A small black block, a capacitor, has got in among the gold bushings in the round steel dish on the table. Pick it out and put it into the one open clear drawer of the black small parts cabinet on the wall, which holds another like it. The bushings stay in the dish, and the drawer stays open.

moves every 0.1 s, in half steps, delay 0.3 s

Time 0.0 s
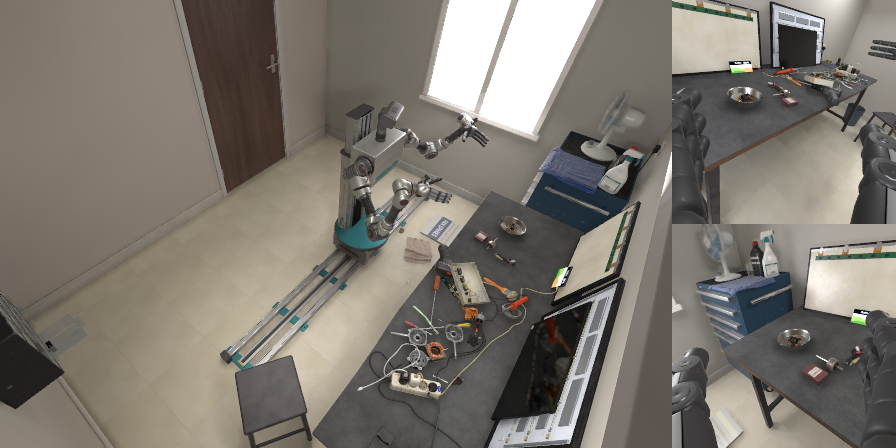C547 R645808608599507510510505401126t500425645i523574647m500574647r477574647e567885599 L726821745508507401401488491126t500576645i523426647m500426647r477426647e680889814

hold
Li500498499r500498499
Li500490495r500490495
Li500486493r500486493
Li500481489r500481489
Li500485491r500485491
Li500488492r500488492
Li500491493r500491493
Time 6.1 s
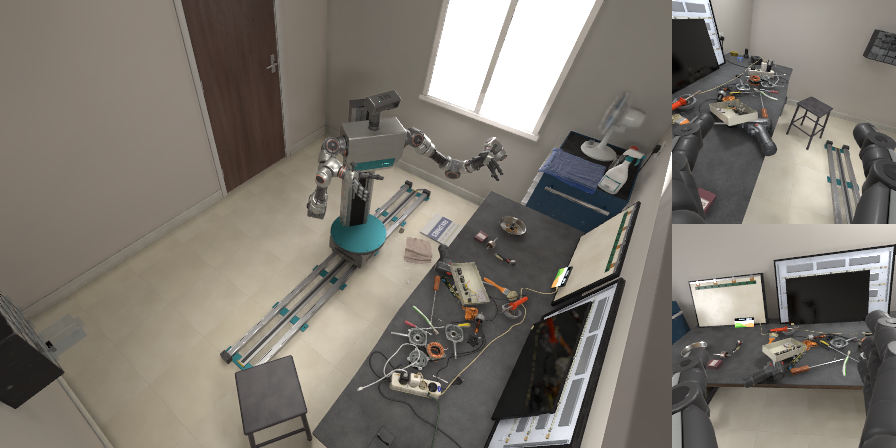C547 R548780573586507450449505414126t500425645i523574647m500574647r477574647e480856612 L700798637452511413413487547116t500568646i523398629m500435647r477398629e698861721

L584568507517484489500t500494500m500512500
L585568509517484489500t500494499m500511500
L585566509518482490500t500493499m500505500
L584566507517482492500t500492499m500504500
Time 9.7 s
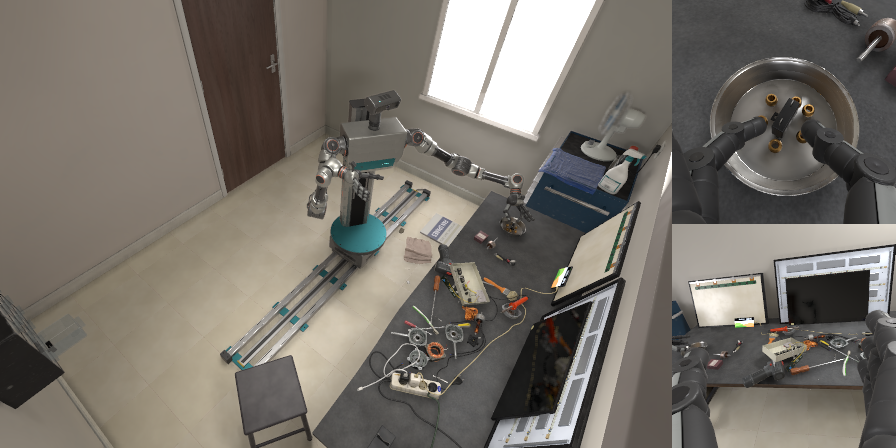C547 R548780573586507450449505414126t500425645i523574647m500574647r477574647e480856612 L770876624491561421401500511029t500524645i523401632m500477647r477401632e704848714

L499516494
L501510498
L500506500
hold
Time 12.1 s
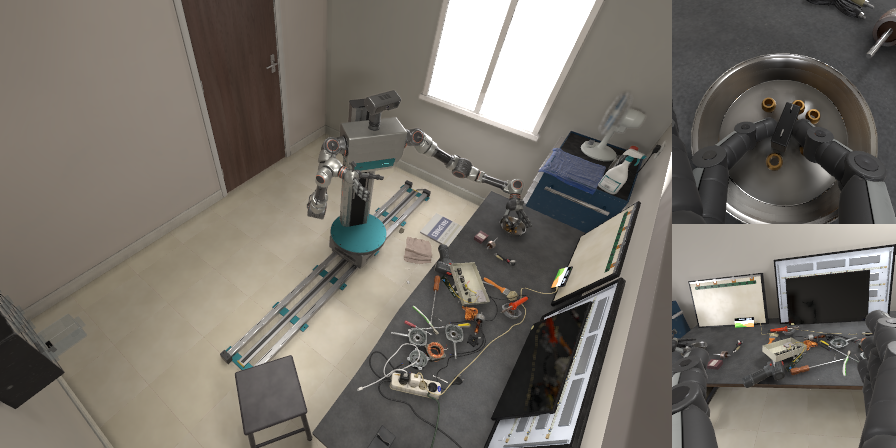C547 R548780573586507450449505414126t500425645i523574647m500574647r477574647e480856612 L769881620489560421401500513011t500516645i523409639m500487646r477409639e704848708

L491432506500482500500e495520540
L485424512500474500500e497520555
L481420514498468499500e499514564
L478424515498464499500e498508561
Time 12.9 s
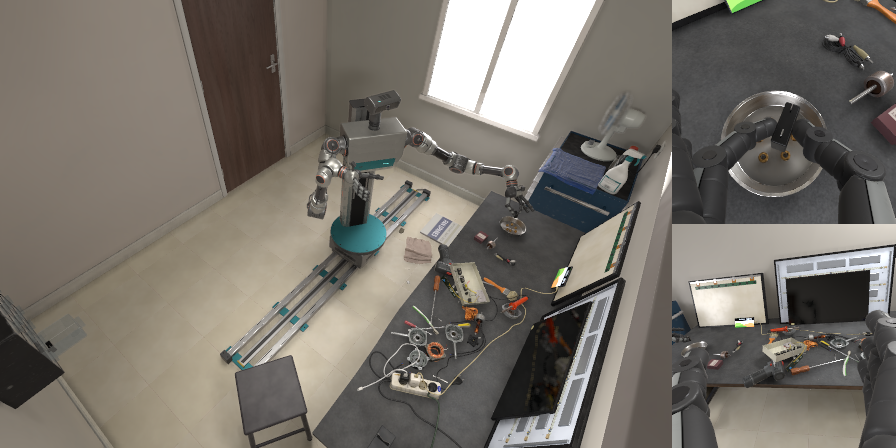C547 R548780574586507450449505414126t500425645i523574647m500574647r477574647e480856612 L765856623515560422402501482011t500515645i523412641m500487647r477412641e703852724

L471428522500462500500e510480518
L468424522500464500500e515470510
L466422526499464502500e517462507
L466418530499462502500e520452499
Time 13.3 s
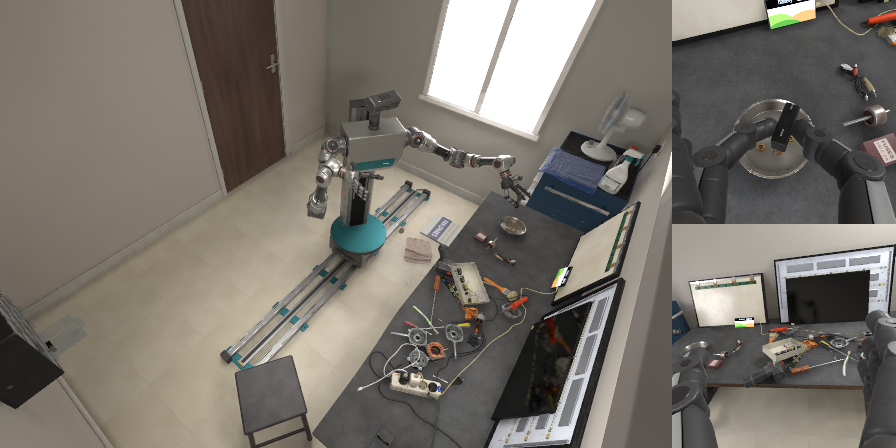C547 R548780574586507450449505414126t500425645i523574647m500574647r477574647e480856612 L760841628537559428411501455011t500515645i523412641m500487647r477412641e704849733

L463416531500462500500e523442494
L460414531500462500500e525430490
L460416531500464500500e527412492
L462420532500466500500e524402499
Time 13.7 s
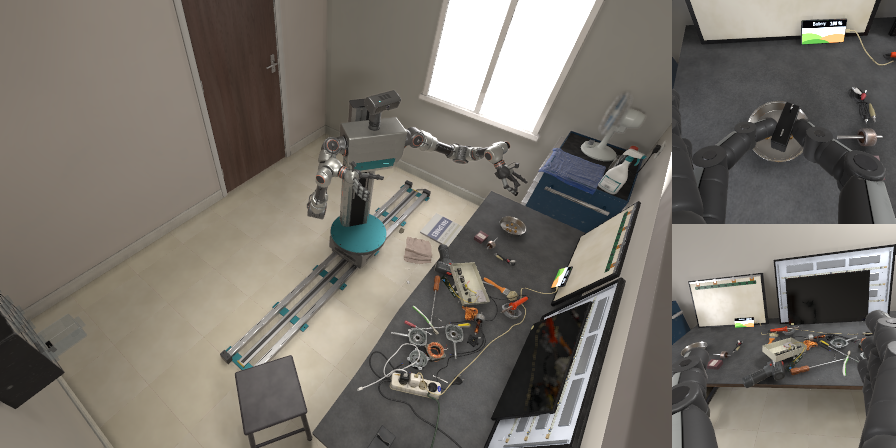C547 R548780574586507450449505414126t500425645i523574647m500574647r477574647e480856612 L753823634556558441427501432011t500515645i523412641m500487647r477412641e708841734

L464424533500468500500e519406493
L470436531500474500500e510440478
L478456522500482500500
L484468513501488503500
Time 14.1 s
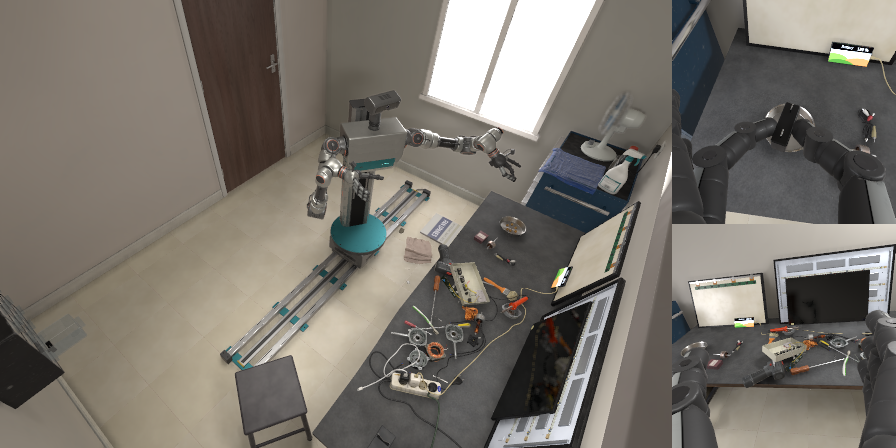C547 R548780573586507450449505414126t500425645i523574647m500574647r477574647e480856612 L744805641570557457448501415011t500515645i523412641m500487647r477412641e713823733

L486470510502488501500e504492469
L483468511500488500500e504472483
L482466512498488499500e504446505
Re501500503 L485472512500490500500e502436518
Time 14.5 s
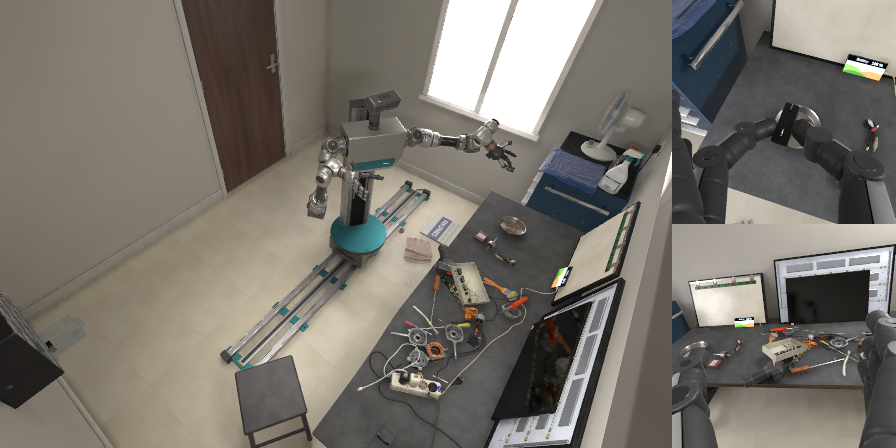C547 R548780573586507450449505414126t500425645i523574647m500574647r477574647e480856612 L740795646575558467460500408011t500515645i523412641m500487647r477412641e715815728

Re503502499 L488480511500492500500e500444519
Re502500497 L492484509500494500500e497456515
L493484507500494500500e496458514
L492484509499494502500e495460511
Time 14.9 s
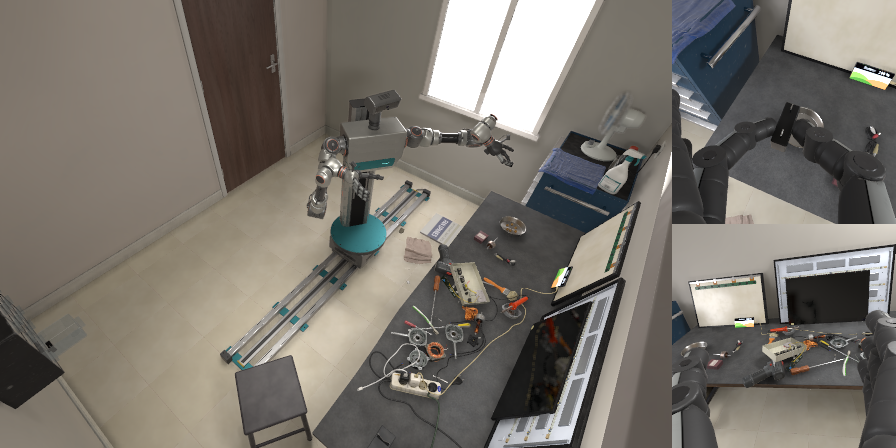C547 R548780574586507450449505414126t500425645i523574647m500574647r477574647e480856612 L736789649578557474468500405011t500515645i523412641m500487647r477412641e715805727

L490484508499494502500e494456513
L490482508502494501500e494456513
L494486508502494501500e494466508
Le497484505
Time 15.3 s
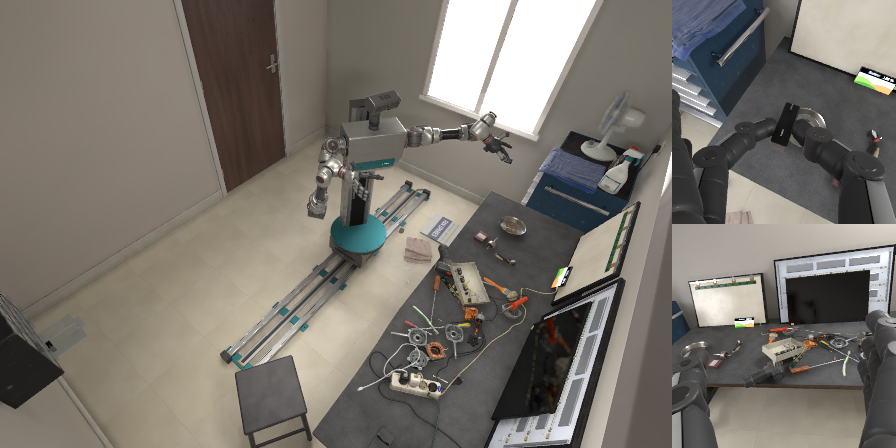C547 R548780573586507450449505414126t500425645i523574647m500574647r477574647e480856612 L734785651579557477473500404011t500515645i523412641m500487647r477412641e715796730

L500498500500500500500
L500500500
hold
B500499499
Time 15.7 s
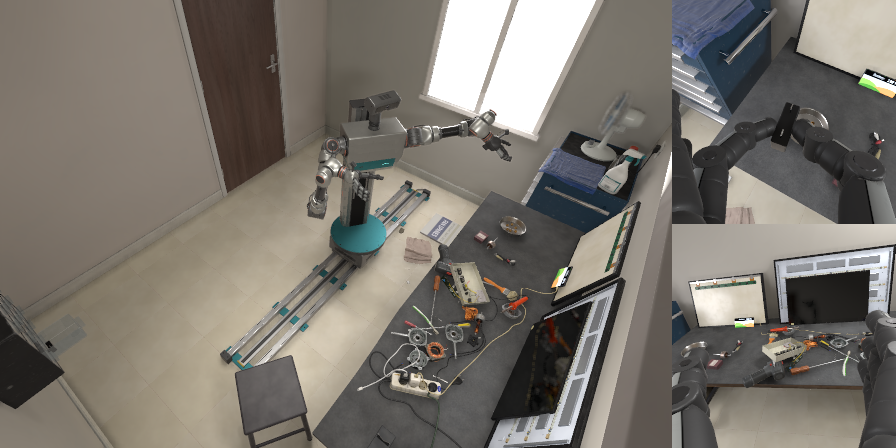C547 R548780573586507450449505414126t500425645i523574647m500574647r477574647e480856612 L733783652579557480476500403011t500515645i523412641m500487647r477412641e714789732

B501498495
B503496490
B505494485
B507492479
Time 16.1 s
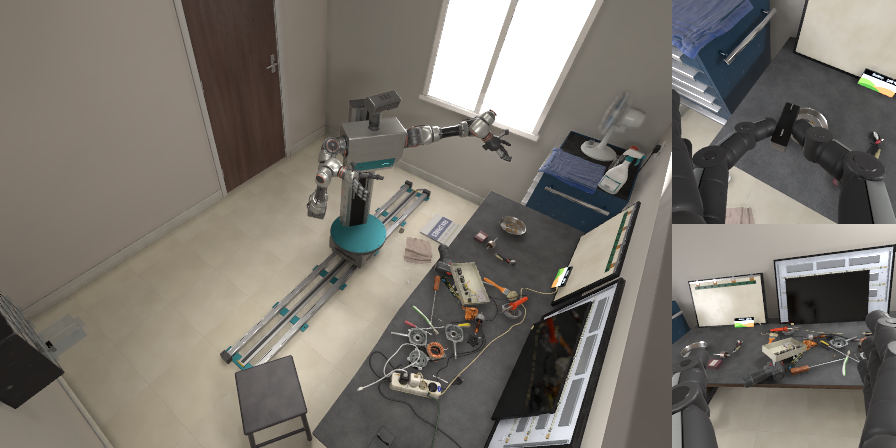C547 R548779574586507450449505414126t500425645i523574647m500574647r477574647e480856612 L733783652579557480475500403011t500515645i523412641m500487647r477412641e714789732

B508489474
B510486469
B513484464
B516482459
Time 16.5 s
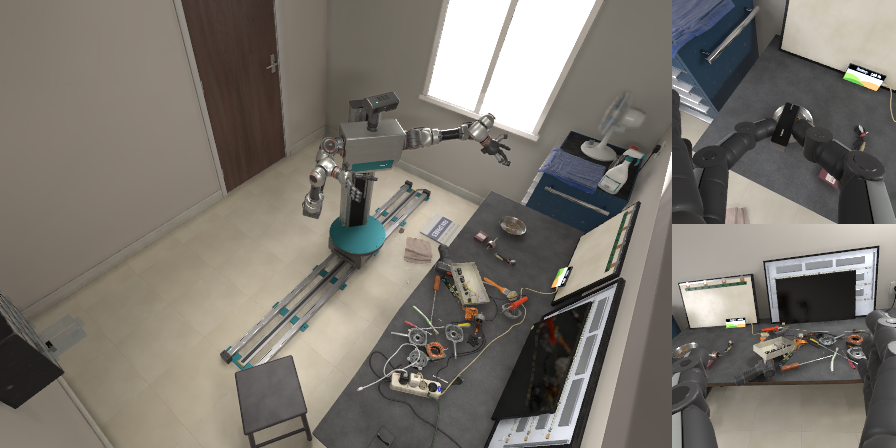C547 R538780571583507445445505417126t500425645i523574647m500574647r477574647e473856612 L727783639578557476470500405011t500515645i523412641m500487647r477412641e712789723

B519480454
B522478450
B526476446
B530474442
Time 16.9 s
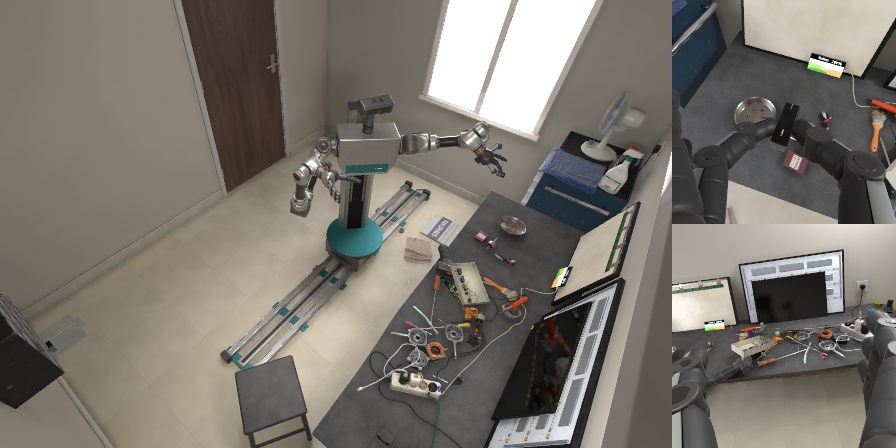C547 R515779566576507436435505424126t500425645i523574647m500574647r477574647e457856615 L710783613575557467459500409011t500515645i523412641m500487647r477412641e706789699

B534473439
B539472435
B543472432
B548472429
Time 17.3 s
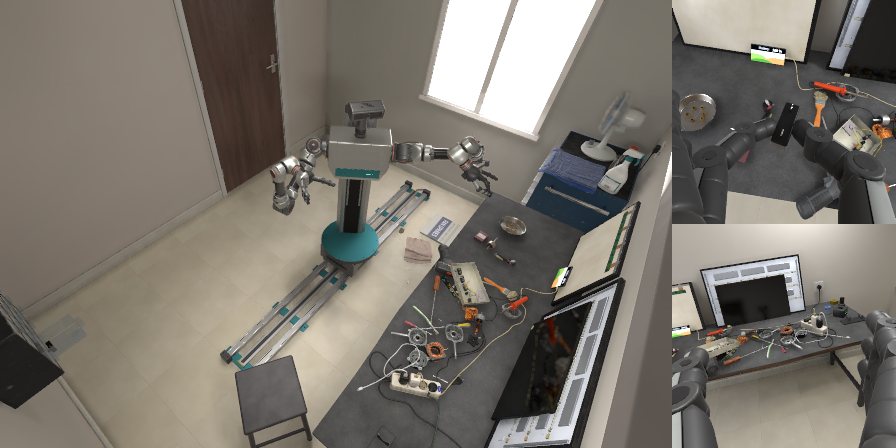C547 R481779561564507424424505436126t500425645i523574647m500574647r477574647e432856619 L681783574568557455445500417011t500515645i523412641m500487647r477412641e692789661

B553473426
B558474423
B562476422
B566480420
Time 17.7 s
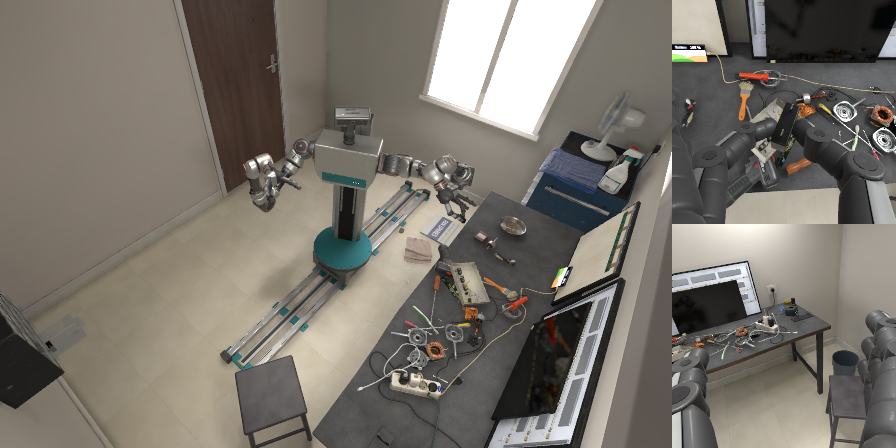C547 R438779558547507412412505453126t500425645i523574647m500574647r477574647e404856625 L637783528557557441428500430011t500515645i523412641m500487647r477412641e666789613

B569483419
B571487418
B573492417
B575496417
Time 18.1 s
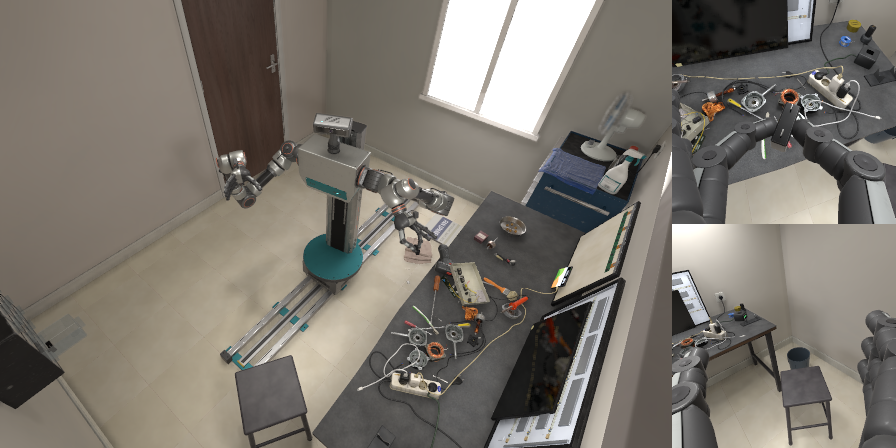C547 R393780558525507403403505476126t500425645i523574647m500574647r477574647e375856632 L579783481542557429414500449011t500515645i523412641m500487647r477412641e628789558

B575500417
B574505417
B572510418
B569514420
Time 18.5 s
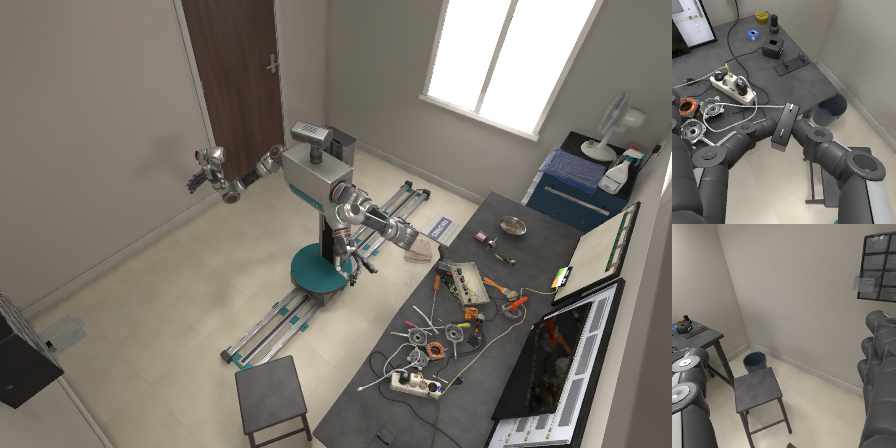C547 R351780563500507400400505501126t500425645i523574647m500574647r477574647e352856640 L512783442523557421404500472011t500515645i523412641m500487647r477412641e578789506

B566518421
B562521422
B558523424
B553525427
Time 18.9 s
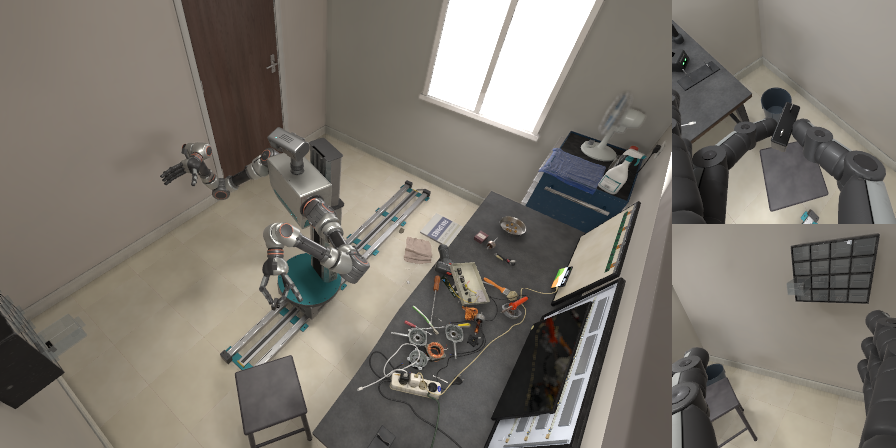C547 R318780573475507403403505525126t500425645i523574647m500574647r477574647e338856648 L444783416503557418400500497011t500515645i523412641m500487647r477412641e523789462

B548527430
B543527433
B539527436
B534526439
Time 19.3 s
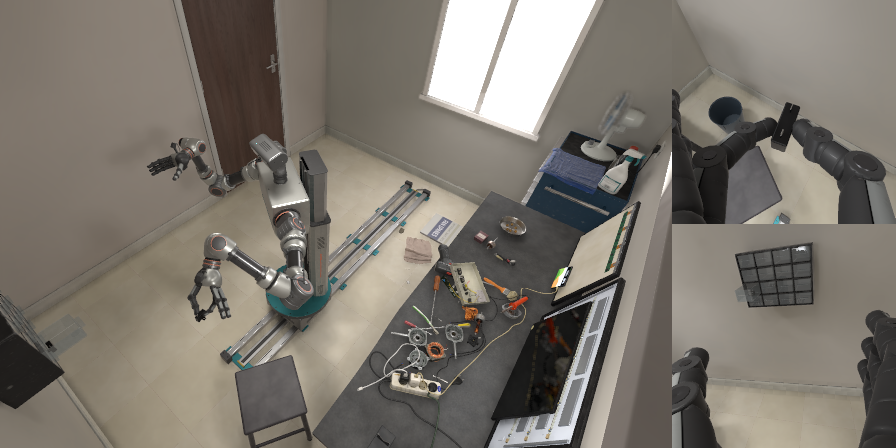C547 R297780586454507412412505547126t500425645i523574647m500574647r477574647e333856655 L384783405484557420402501520011t500515645i523412641m500487647r477412641e470789431

B529525443
B525524447
B522522452
B518520456
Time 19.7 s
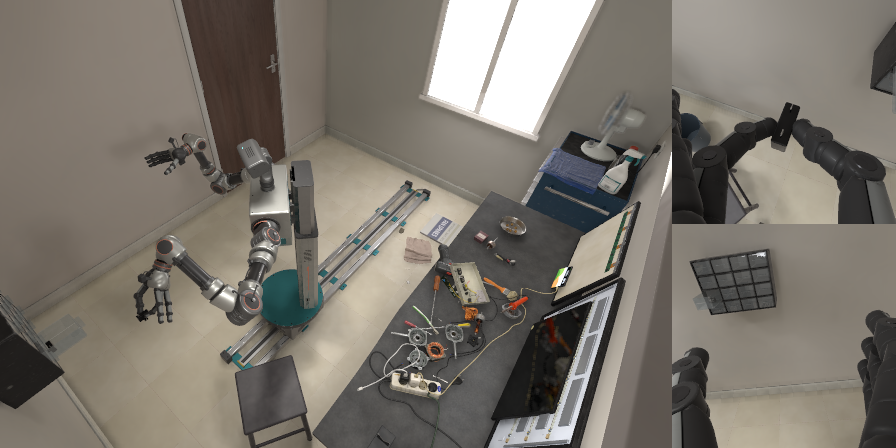C547 R288780599438507422422505563126t500425645i523574647m500574647r477574647e335856660 L338783404469557424408500538011t500515645i523412641m500487647r477412641e425789414

B515518461
B512515466
L502498501 B509513471
B507511475
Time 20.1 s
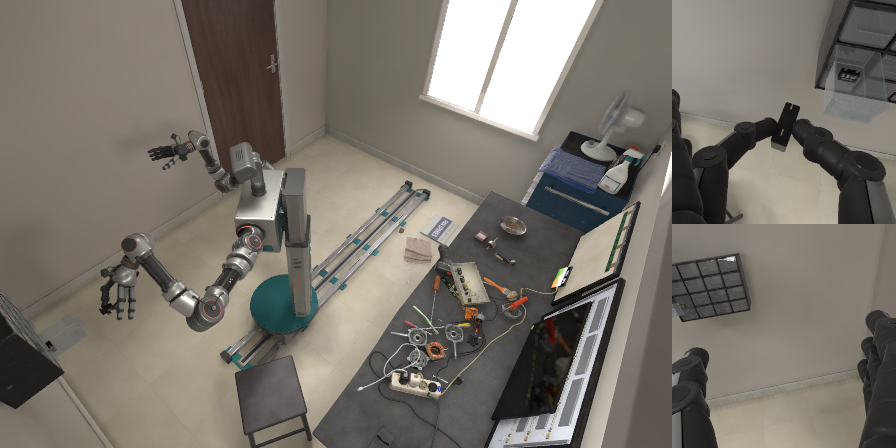C547 R285780610427507432432505573126t500425645i523574647m500574647r477574647e341856664 L308783410458557430414500551011t500515645i523412641m500487647r477412641e393789406

B506508481
B504506486
B502504492
B501502496
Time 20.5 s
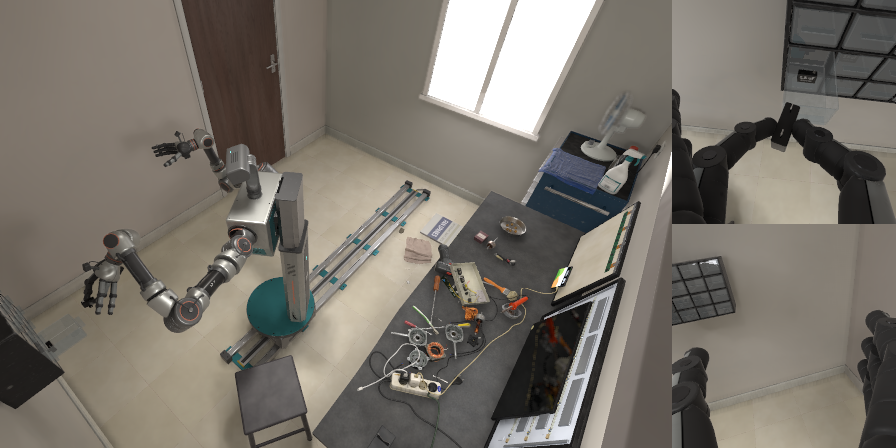C547 R286779616422507438439505579126t500425645i523574647m500574647r477574647e346856665 L291783415452557433419500558011t500515645i523412641m500487647r477412641e375789404

hold
hold
hold
L488502490507490497500
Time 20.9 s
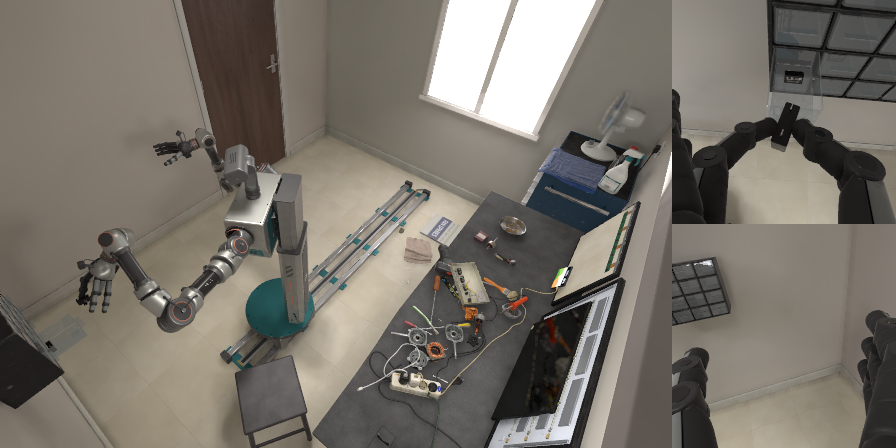C547 R287780618420507440440505580126t500425645i523574647m500574647r477574647e348856666 L287783417451557434420500560011t500515645i523412641m500487647r477412641e369789404

L474504478512480496500e480474513
L466506475518476495500e475466517
L467506474518474495500e472464520
L470506473518472495500e471466522
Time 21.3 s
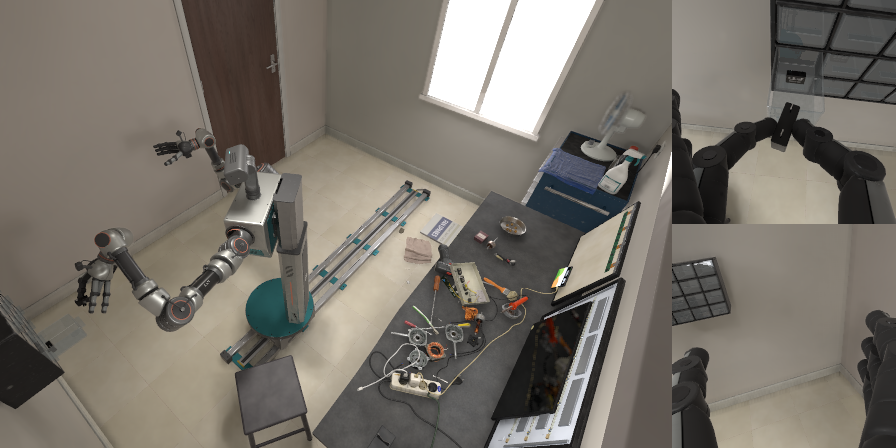C547 R287779618420507440440505580126t500425645i523574647m500574647r477574647e348856666 L286783415455560434417499556011t500515645i523412641m500487647r477412641e368789404

L470506473518472495500e467468524
L470508476519472496500e467472524
L472510477519472496500e466476526
L475510476518472495500e465476527
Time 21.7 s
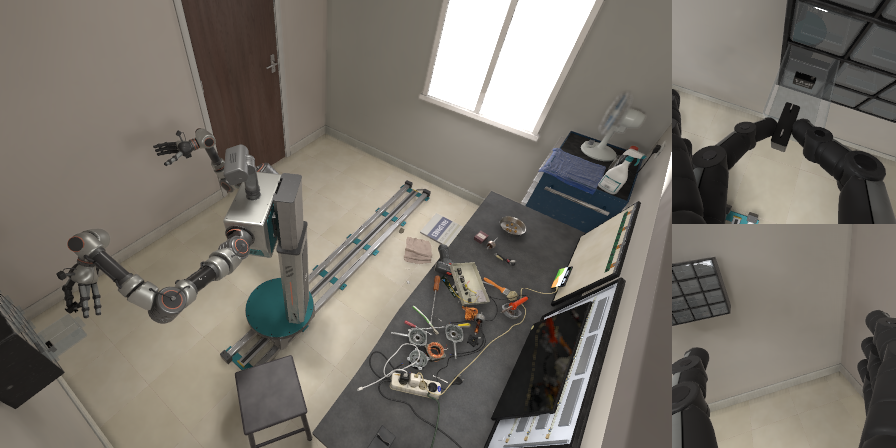C547 R287780618420507440440505580126t500425645i523574647m500574647r477574647e348856666 L279785409471571436408496538011t500515645i523412641m500487647r477412641e362781409

L478508478518472495500e468480527
L480510480518472495500e467480528
L482512481519474493500e465480532
L482512483518474495500e464482533
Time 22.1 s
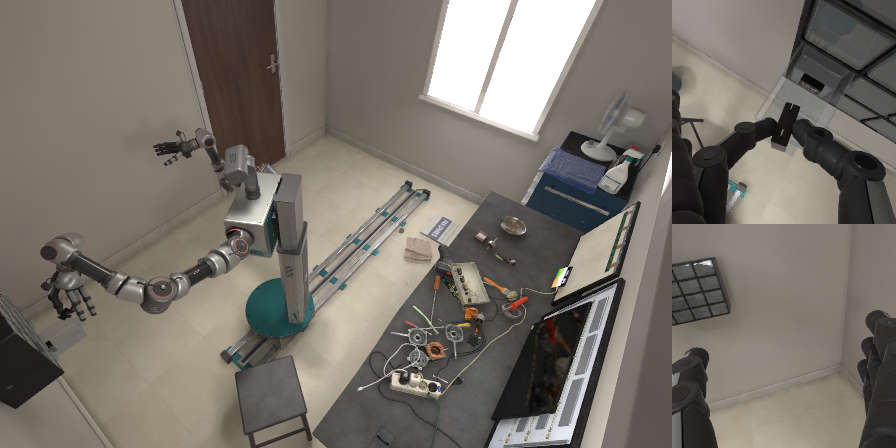C547 R287780618420507440440505580126t500425645i523574647m500574647r477574647e348856666 L274787404487581442401496516011t500515645i523412641m500487647r477412641e354775414

L484512485518472495500e464484536
L487512484519472496500e460486538
L488514485518474495500e461488541
L492512487515478495500e466492537
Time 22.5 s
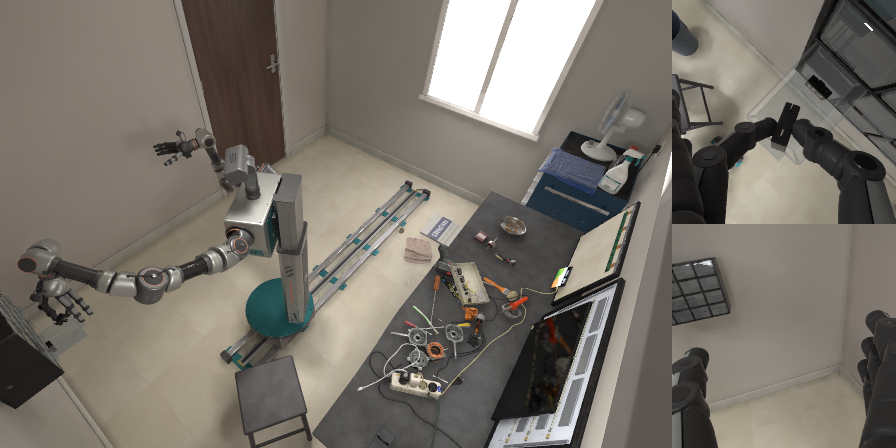C547 R287780618420507440440505580126t500425645i523574647m500574647r477574647e348856666 L270790401502589454400500495011t500515645i523412641m500487647r477412641e346771421

L494508491511482498500e472494532
L498504496506490499500
hold
hold
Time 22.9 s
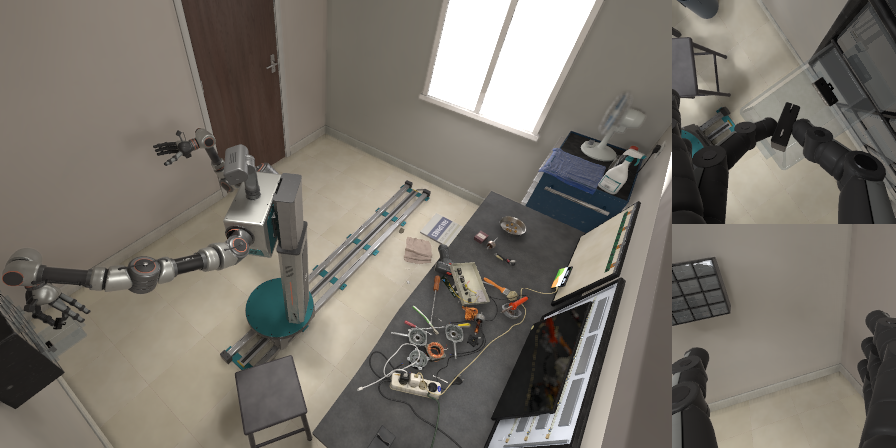C547 R287780618420507440440505580126t500425645i523574647m500574647r477574647e348856666 L268793398513594467403505477011t500515645i523412641m500487647r477412641e338768430

L501512496
L500526493
L499534490
L497536491
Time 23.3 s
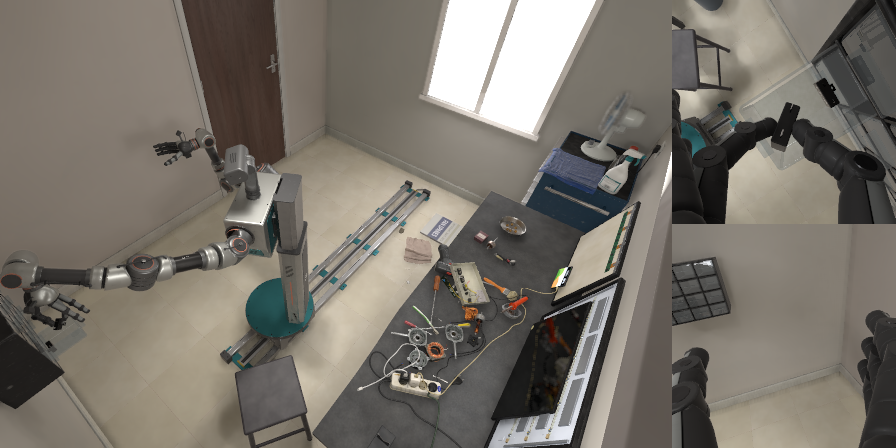C547 R287780618420507440440505580126t500425645i523574647m500574647r477574647e348856666 L268793398514594469403506475011t500515645i523412641m500487647r477412641e336768432

L498538492
L498536492
L498532492
L497528493
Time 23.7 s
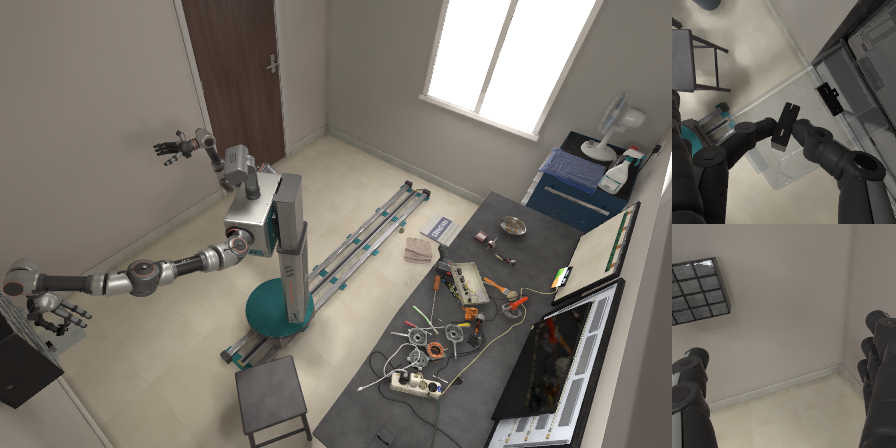C547 R287780618420507440440505580126t500425645i523574647m500574647r477574647e348856666 L267801396514594469403506474011t500515645i523412641m500487647r477412641e337771429

L498520496
L499514497
L499508497
L499506497
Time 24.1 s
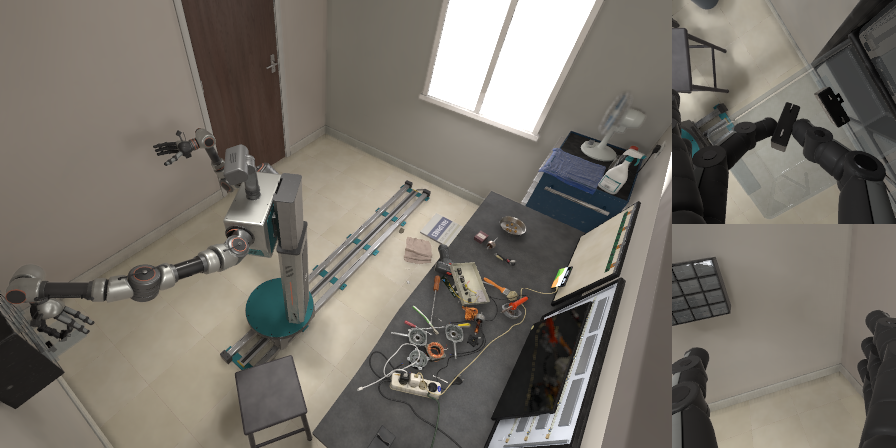C547 R287780618420507440440505580126t500425645i523574647m500574647r477574647e348856666 L267808394514594469403506475011t500515645i523412641m500487647r477412641e338775426

L500504500499500502500
hold
hold
L500498500
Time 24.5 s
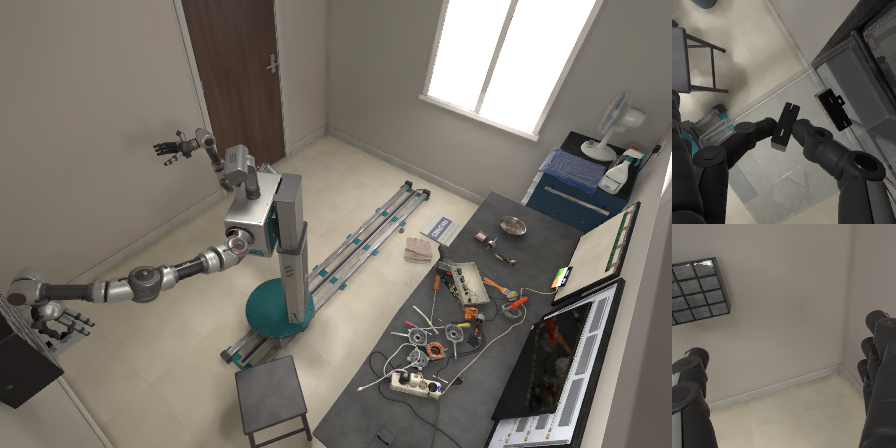C547 R287780618420507440440505580126t500425645i523574647m500574647r477574647e348856666 L267809394514594469403506475011t500515645i523412641m500487647r477412641e338776426

Lt500495498m500506498
Lt500498499m500502499
Lt500501500m500499500
Lt500501500m500499500
Lt500502500m500499500
Lt500503500m500498500
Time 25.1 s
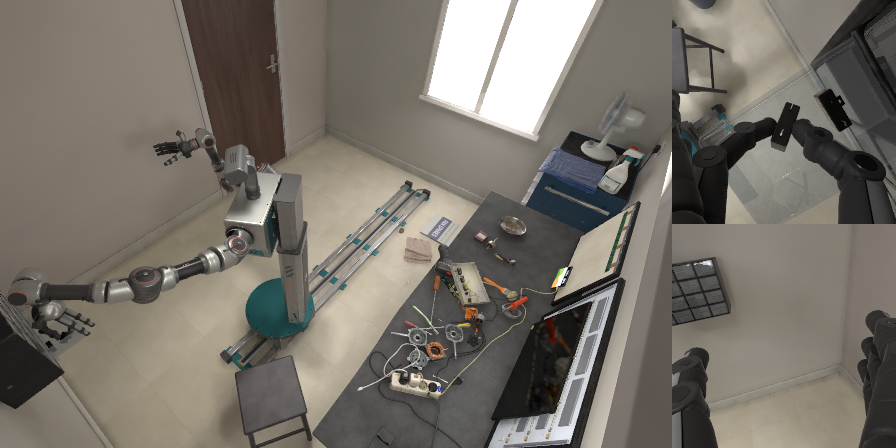C547 R287780618420507440440505580126t500425645i523574647m500574647r477574647e348856666 L267809394513594468403505475012t500516645i523412641m500487647r477412641e338776425

Li500499499m500497500r500499499
Li500492495r500492495
Li500490493r500490493
Li500490492r500490492
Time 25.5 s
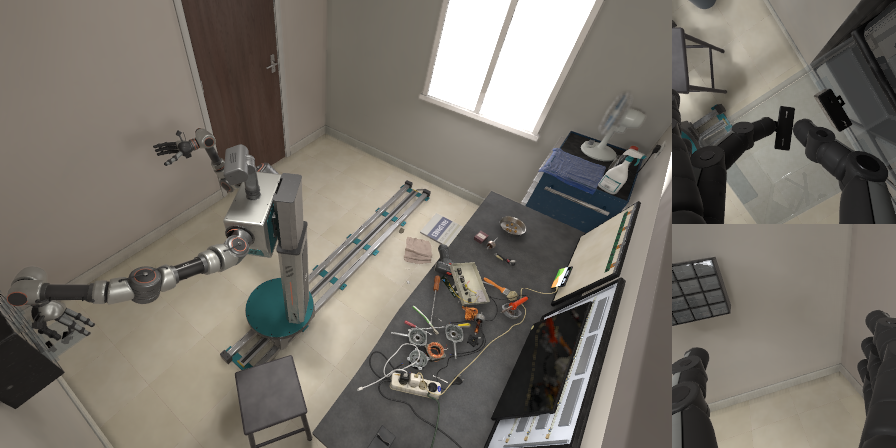C547 R287780618420507440440505580126t500425645i523574647m500574647r477574647e348856666 L267809394513594468403505475015t500518645i523412641m500485647r477412641e338776425

Li500492494r500492494
Li500494495r500494495
hold
hold
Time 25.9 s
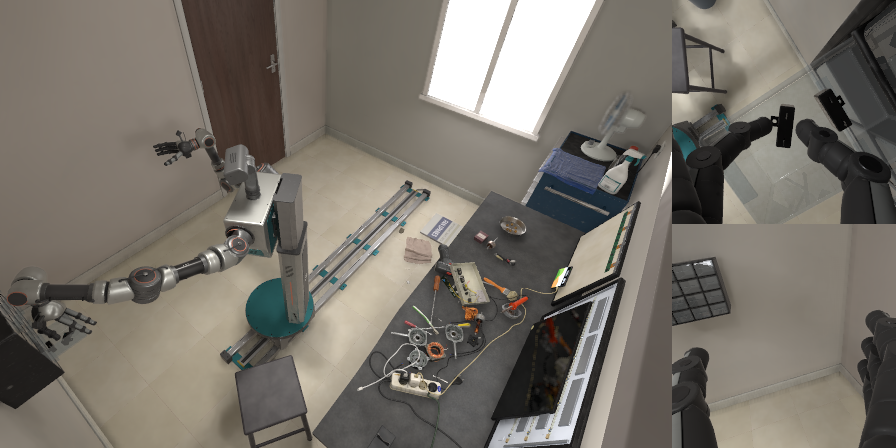C547 R287780618420507440440505580126t500425645i523574647m500574647r477574647e348856666 L267809394513594468403505475019t500519645i523404635m500482647r477404635e338776425

L501490503
L501476506
L502460511
L503448514
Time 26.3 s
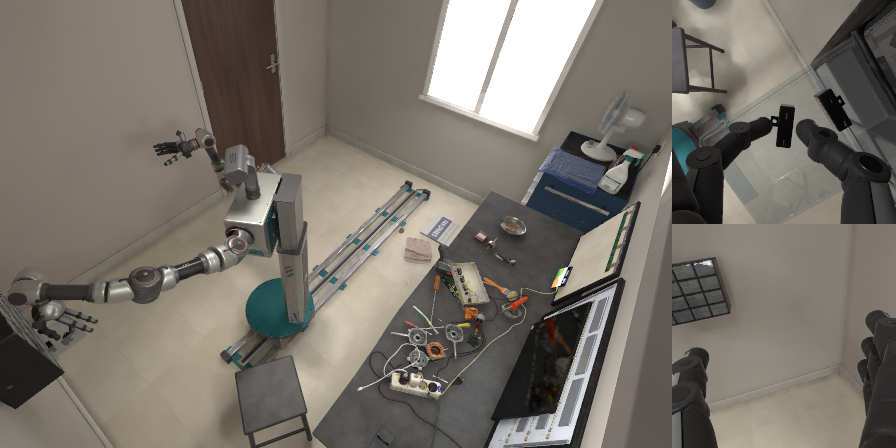C547 R287780618420507440440505580126t500425645i523574647m500574647r477574647e348856666 L267809394513594468403505475020t500519645i523398629m500482647r477398629e338776425

L505438515
L507434519t500502500m500498500
L517442533491500496500t500508500m500492500e514454514
L530454546482500495500t500513500m500487500e538444501
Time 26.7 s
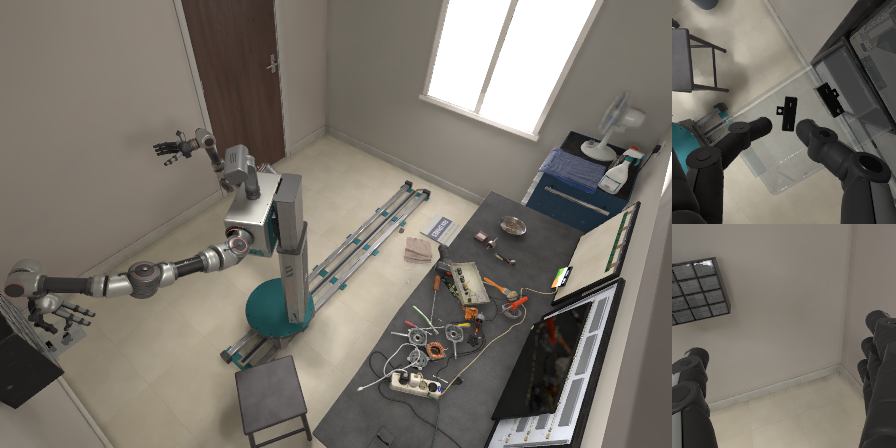C547 R287780618420507440440505580126t500425645i523574647m500574647r477574647e348856666 L267800396513594469403505475020t500519645i523398629m500482647r477398629e338772428

L546464561482500495500t500513500m500488500e555442493
L556474571486500496500e558444493
L553482561489500495500e550452497
L543490548493500496500e536464500
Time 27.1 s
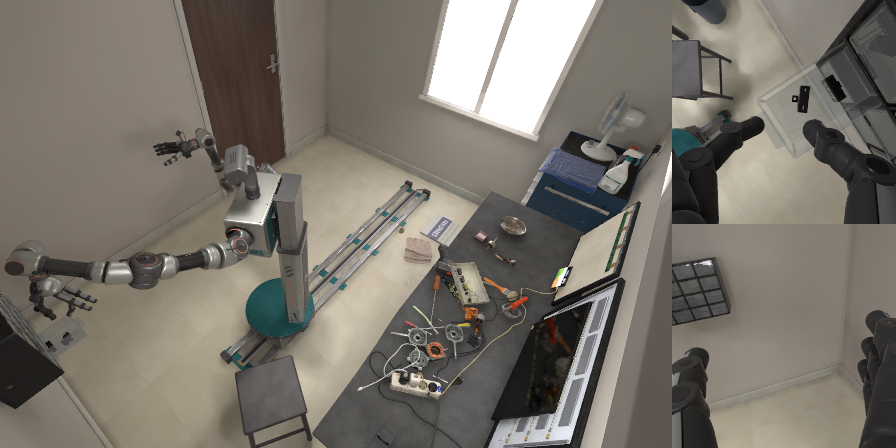C547 R287780618420507440440505580126t500425645i523574647m500574647r477574647e348856666 L272788404515591460403505474037t500528645i523398629m500473647r477398629e341763431

L522496529e518480502
hold
hold
hold
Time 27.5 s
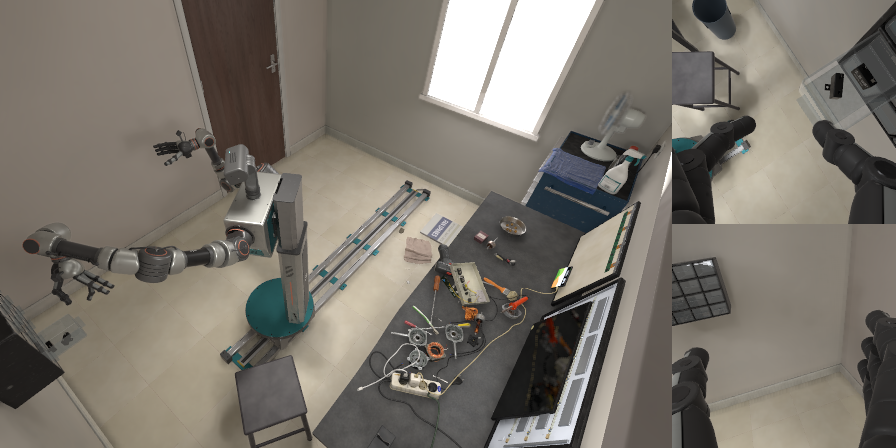C547 R287780618420507440440505580126t500425645i523574647m500574647r477574647e348856666 L282784416517587453403505474049t500534645i523398629m500468647r477398629e352752430

hold
hold
hold
hold
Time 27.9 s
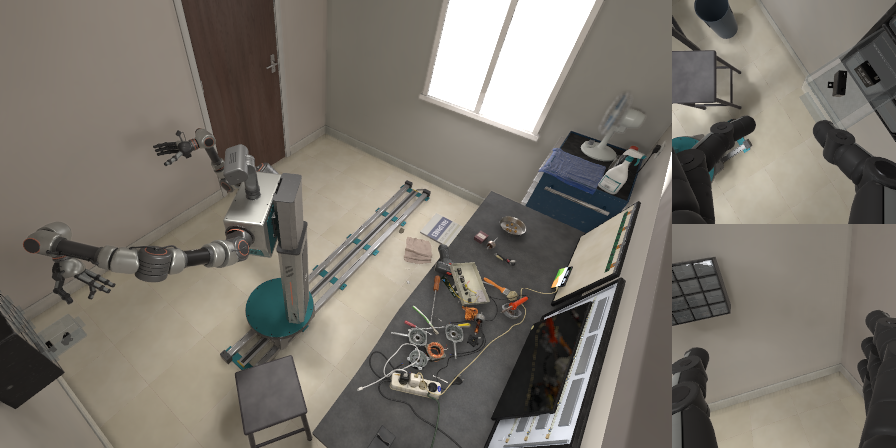C547 R287780618420507440440505580126t500425645i523574647m500574647r477574647e348856666 L282784417517587454404505474049t500534645i523398629m500468647r477398629e352751430

hold
hold
hold
hold
